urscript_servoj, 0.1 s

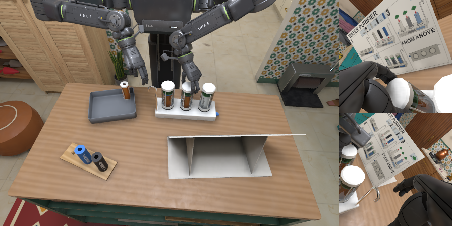R joints 104 46 -96 128 71 -63 54, 447 -61 248, 0 0 -100, 82 57 -1, 74, tips 13 -4 105, 20 82 106, 5 83 105, -8 33 56, -18 32 50. L joints 123 26 -130 132 71 -81 143, 425 138 171, 0 -1 -100, -78 -63 0, 49, tips 13 -8 105, 20 -70 105, 5 -70 105, -8 -36 47, -18 -35 43. Torso joints 741. Base. Camera 1013 85 775, -59 -3 -80, -6 100 2
servoj([1.8203, 0.7989, -1.6800, 2.2322, 1.2400, -1.1021, 0.9475]) # right
rq_move(21) # right
set_thumb([0.013, -0.004, 0.105]) # right
set_index([0.020, 0.082, 0.106]) # right
set_middle([0.005, 0.083, 0.105]) # right
set_ring([-0.008, 0.033, 0.056]) # right
set_little([-0.018, 0.032, 0.050]) # right
servoj([2.1407, 0.4557, -2.2739, 2.3105, 1.2352, -1.4154, 2.5024]) # left
rq_move(99) # left
set_thumb([0.013, -0.008, 0.105]) # left
set_index([0.020, -0.070, 0.105]) # left
set_middle([0.005, -0.070, 0.105]) # left
set_ring([-0.008, -0.036, 0.047]) # left
set_little([-0.018, -0.035, 0.043]) # left
set_torso([0.741])
set_base([0.000, 0.000, 0.0000])

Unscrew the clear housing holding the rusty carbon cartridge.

servoj([1.8204, 0.8012, -1.6798, 2.2349, 1.2391, -1.1020, 0.9485]) # right
set_middle([0.005, 0.082, 0.106]) # right
set_little([-0.018, 0.032, 0.049]) # right
servoj([2.1409, 0.4491, -2.2718, 2.3102, 1.2416, -1.4214, 2.5056]) # left
rq_move(145) # left
set_thumb([0.014, -0.033, 0.101]) # left
set_index([0.019, -0.053, 0.103]) # left
set_middle([0.005, -0.054, 0.102]) # left
set_ring([-0.008, -0.035, 0.047]) # left
set_little([-0.017, -0.034, 0.043]) # left
set_base([0.000, 0.000, 0.0003])
